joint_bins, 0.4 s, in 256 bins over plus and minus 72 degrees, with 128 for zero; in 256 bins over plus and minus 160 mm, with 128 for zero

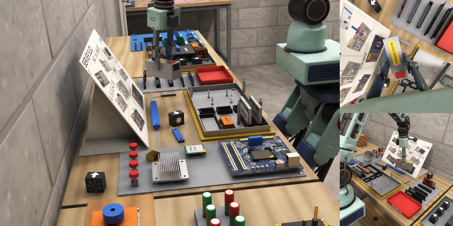R joints -6 27 4 96 -10 54 65, 552 50 150, 8 -10 -99, -76 -65 1, 43. Torso joints 371. Base. Camera 638 1328 511, -7 -91 -40, -99 10 -6

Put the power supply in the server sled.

101 126 124 134 127 131 183 62 128 128 128 128
